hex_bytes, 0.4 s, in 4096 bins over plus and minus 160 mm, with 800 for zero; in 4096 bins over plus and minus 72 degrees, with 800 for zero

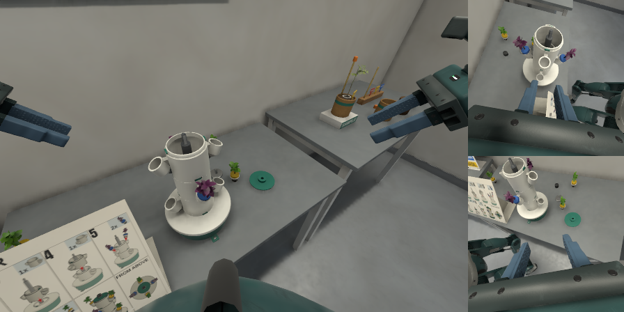R 271 184 296, -61 74 28, 43 1 90, 58. L -307 182 269, 58 74 33, 50 -1 -87, 30. Base. Camera 626, 0 66 75, 100 0 0

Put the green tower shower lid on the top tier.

800800800800800800780800800800800800800BB2A0370B96D
